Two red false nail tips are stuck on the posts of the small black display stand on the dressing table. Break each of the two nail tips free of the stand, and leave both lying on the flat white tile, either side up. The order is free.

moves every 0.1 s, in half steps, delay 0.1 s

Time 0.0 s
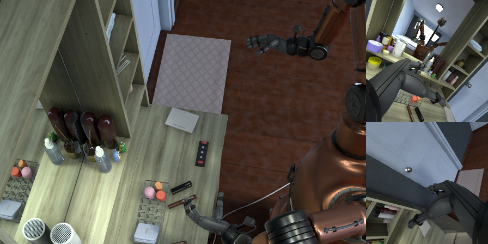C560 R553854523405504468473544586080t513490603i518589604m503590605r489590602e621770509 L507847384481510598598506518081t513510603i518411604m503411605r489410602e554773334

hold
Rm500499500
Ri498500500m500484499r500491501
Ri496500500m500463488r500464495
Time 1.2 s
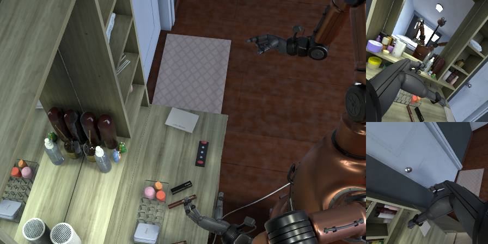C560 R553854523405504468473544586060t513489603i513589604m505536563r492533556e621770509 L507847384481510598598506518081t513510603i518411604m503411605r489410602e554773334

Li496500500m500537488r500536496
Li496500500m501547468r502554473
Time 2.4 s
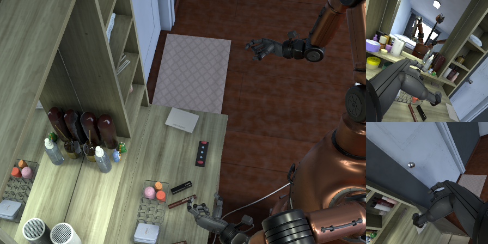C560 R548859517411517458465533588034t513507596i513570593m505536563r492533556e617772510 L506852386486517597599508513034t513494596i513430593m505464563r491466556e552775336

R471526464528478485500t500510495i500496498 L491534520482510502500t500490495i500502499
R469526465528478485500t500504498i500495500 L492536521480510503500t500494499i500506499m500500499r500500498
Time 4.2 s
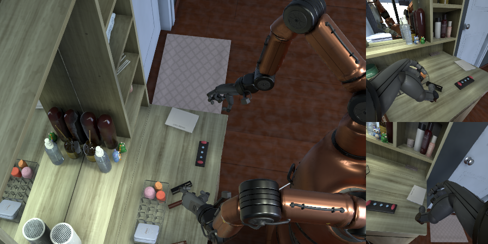C560 R521891482474591466413494549019t514517591i514562591m505536563r491534556e577779492 L501889407514571569596508472019t513483590i514438591m505464562r491466556e540788360

R475536464527478486500 L500536523482510502500
R476538465528478485500 L502538522482512502500
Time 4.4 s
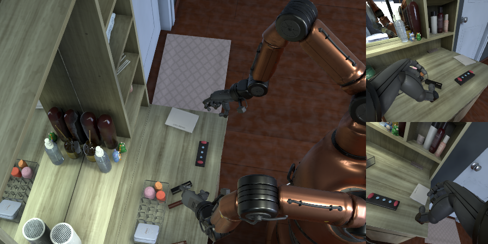C560 R518895478482595473409494541019t514517591i514562591m505536563r491534556e571780486 L501894410516576563595506468019t513483590i514438591m505464562r491466556e539790364

R476538465528478485500 L502536522482510502500e496516540
R478540464527480486500 L504534521482510502500e500512545
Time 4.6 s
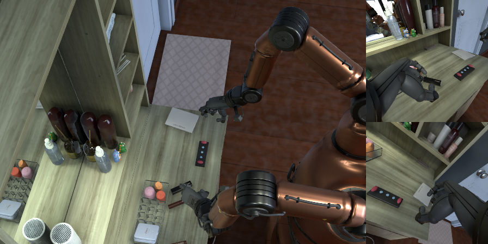C560 R516899475489598482406496533019t514517591i514562591m505536563r491534556e566782478 L501898412519580558593504464019t513483590i514438591m505464562r491466556e538792368

R481542465527480486500 L504530518484508501500e500512538
R483546468523482488500 L505524516487506501500e500510526
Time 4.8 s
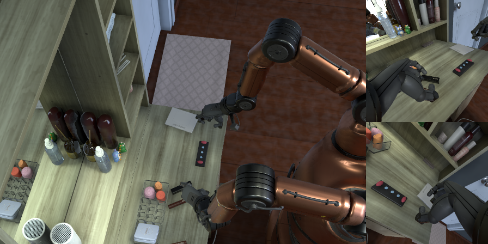C560 R514904471496600491403498525019t514517591i514562591m505536563r491534556e561785470 L502901414520583552592502461019t513483590i514438591m505464562r491466556e538793372

R485546472518486491500 L504520514489506502500e500510523
R491542477511492495500 L504516510491506501500e501508516
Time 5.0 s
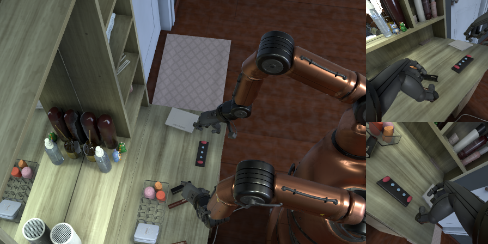C560 R512909468499600498402500520019t514517591i514562591m505536563r491534556e557789463 L502904415521585548591501459019t513483590i514438591m505464562r491466556e538794374

R495532484 L504512507
R497520492 L503506505496502500500
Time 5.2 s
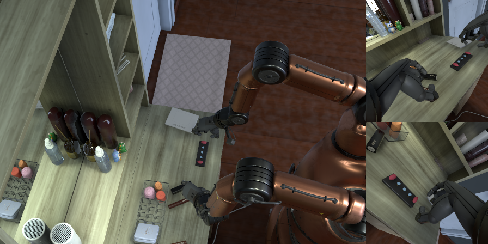C560 R512913467500600500402500518019t514517591i514562591m505536563r491534556e555793460 L502905416522586546590500457019t513483590i514438591m505464562r491466556e538795375

hold
L500498500500500500500
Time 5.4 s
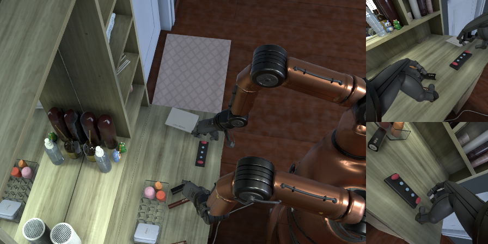C560 R512914466500600500402500518019t514517591i514562591m505536563r491534556e554794460 L503906416522587545590500457019t513483590i514438591m505464562r491466556e539795376

hold
hold
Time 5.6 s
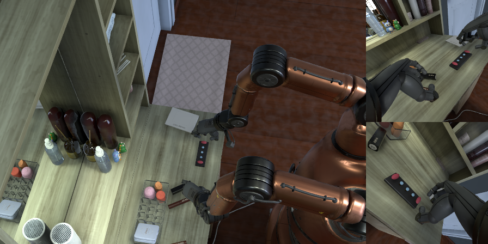C560 R512914466500600500402500518019t514517591i514562591m505536563r491534556e554794460 L503906416522587545590500457019t513483590i514438591m505464562r491466556e538795376

hold
hold
hold
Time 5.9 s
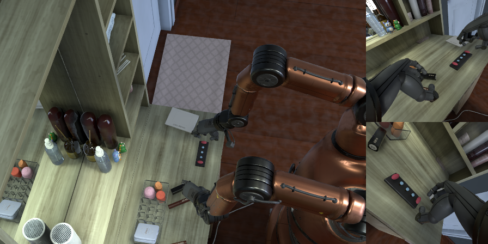C560 R512914466500600500402500518019t514517591i514562591m505536563r491534556e554794460 L503906416522587545590500457019t513483590i514438591m505464562r491466556e538795376

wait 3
R495508496t500501500i500499500
R489516493t501504499i501496499m500500499r500500499
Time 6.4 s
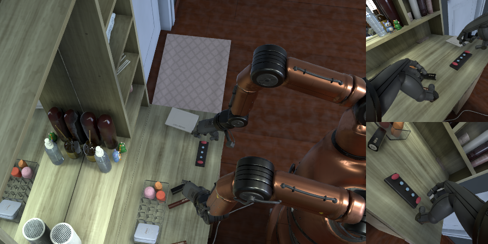C560 R511915466500600500402500518019t514517591i514562591m505536563r491534556e554794460 L503905416522587545590500457019t513483590i514438591m505464562r491466556e538795376

R490520495500498500500t500501500i500499500m500501500 L500500500
R496520498t501505499i501495499m500500499
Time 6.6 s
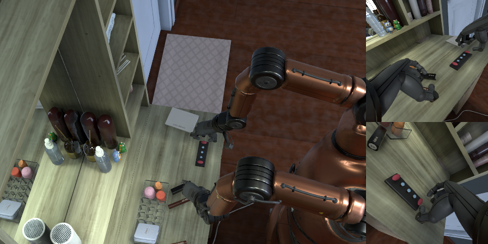C560 R510917465500600500402500518016t514519590i514559591m505537562r491534555e553797459 L503906416522587545590500457019t513483590i514438591m505464562r491466556e538795376

R500518500t500499500i500500501m500500501
R502514499t500499500r500500501
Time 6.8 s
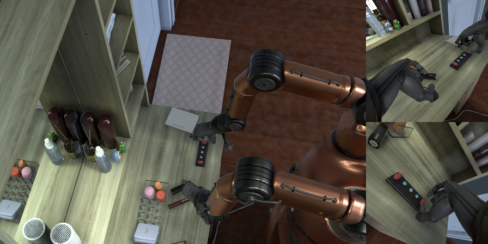C560 R510919465500600500402500518014t514521590i514558591m505537562r492534555e553799460 L503906416522587545590500457019t513483590i514438591m505464562r491466556e538795376

hold
Ri500501500
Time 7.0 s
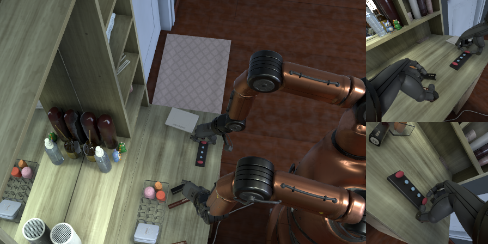C560 R510920465500600500402500518016t514519590i514559592m505537563r492534556e552800460 L503906416522587545590500457019t513483590i514438591m505464562r491466556e538795376

hold
Rm500500499
R500500500t500505500i500495500
R498500501
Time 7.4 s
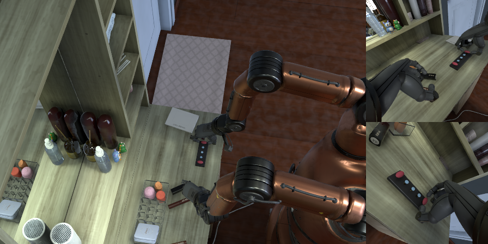C560 R510920465500600500402500518016t514519590i514559592m505537563r491534556e552800460 L503906416522587545590500457019t513483590i514438591m505464562r491466556e538795376

Ri500495500
Ri501495500
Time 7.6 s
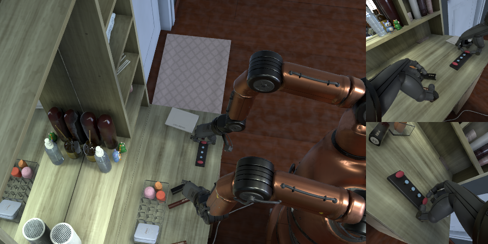C560 R510920465500600500402500518011t514522590i514556592m505536562r491534556e552800460 L503906416522587545590500457019t513483590i514438591m505464562r491466556e538795376

Rt501502500i501495500
Rt500498500i500499499
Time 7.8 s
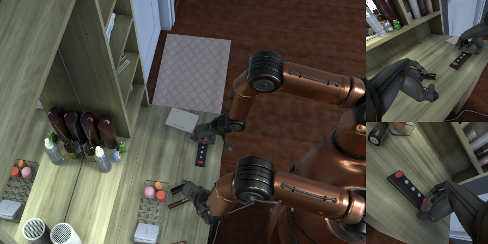C560 R510920465500600500402500518009t514523591i515553592m505536562r491534556e552800460 L503906416522587545590500457019t513483590i514438591m505464562r491466556e538795376

Rt500500499i500498498r500500499
Rt500502499i500497498m500500498r500500497
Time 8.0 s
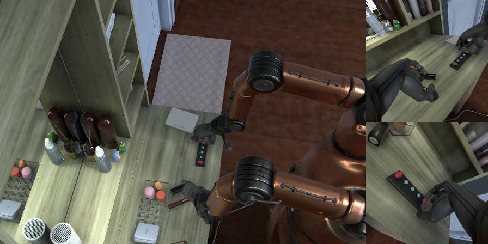C560 R510920465500600500402500518010t514522590i515553591m505536562r491534556e552800460 L503906416522587545590500457019t513483590i514438591m505464562r491466556e538795376

Rt501504499i501496499m500500497
hold
